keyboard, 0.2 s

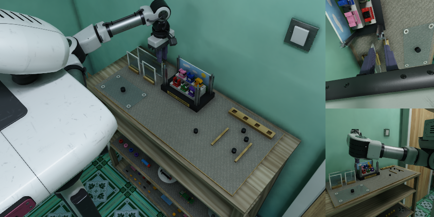R -31 769 963, -1 100 1, -69 0 -72, 21. Base. Camera 946, -3 75 66, 100 4 0

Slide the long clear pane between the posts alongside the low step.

> a22 f8 w41 e1 x3
